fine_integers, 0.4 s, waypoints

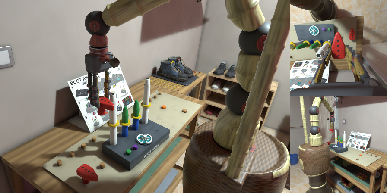R 481 302 340, 0 -1 -100, 1 100 -1, 49. Camera -85 816 741, 51 -73 -45, -80 -60 6
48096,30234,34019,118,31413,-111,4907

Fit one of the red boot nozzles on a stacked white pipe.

49896,27712,40959,446,31480,-193,3573
